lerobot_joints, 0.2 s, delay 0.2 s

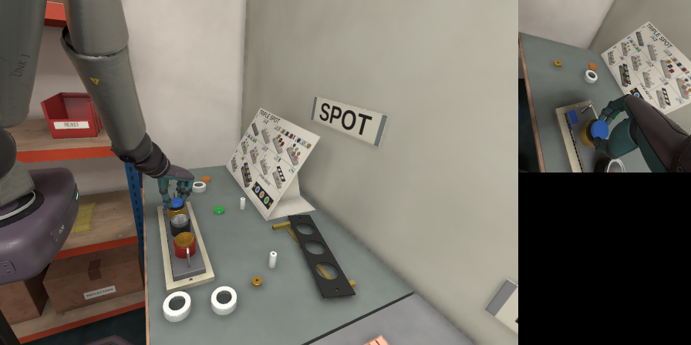R joints 34 43 55 141 27 -27 -65, 367 155 84, 2 2 -100, 79 62 3, 29, tips 15 24 125, 24 68 126, 7 68 125, -10 42 56, -22 42 51. Torso joints 702. Base. Camera 320 -479 472, 40 81 -43, 91 -40 7
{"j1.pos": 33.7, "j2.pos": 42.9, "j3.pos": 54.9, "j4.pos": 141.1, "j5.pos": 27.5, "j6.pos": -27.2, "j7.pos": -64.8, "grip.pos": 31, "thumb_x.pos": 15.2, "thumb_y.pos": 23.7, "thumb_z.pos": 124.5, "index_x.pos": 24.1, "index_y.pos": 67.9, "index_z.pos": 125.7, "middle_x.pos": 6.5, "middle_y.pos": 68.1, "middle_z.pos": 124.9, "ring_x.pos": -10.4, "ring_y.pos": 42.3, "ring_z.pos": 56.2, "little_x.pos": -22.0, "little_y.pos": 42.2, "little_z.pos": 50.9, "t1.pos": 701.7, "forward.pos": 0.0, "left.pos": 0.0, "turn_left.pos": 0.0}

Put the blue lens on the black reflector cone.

{"j1.pos": 33.2, "j2.pos": 39.9, "j3.pos": 55.7, "j4.pos": 140.4, "j5.pos": 29.5, "j6.pos": -24.3, "j7.pos": -64.7, "grip.pos": 41, "thumb_x.pos": 15.0, "thumb_y.pos": 17.5, "thumb_z.pos": 124.9, "index_x.pos": 24.4, "index_y.pos": 73.7, "index_z.pos": 126.0, "middle_x.pos": 6.6, "middle_y.pos": 74.0, "middle_z.pos": 125.2, "ring_x.pos": -10.4, "ring_y.pos": 41.3, "ring_z.pos": 56.2, "little_x.pos": -21.6, "little_y.pos": 42.2, "little_z.pos": 50.8, "t1.pos": 701.8, "forward.pos": -0.1, "left.pos": -0.1, "turn_left.pos": 0.0}
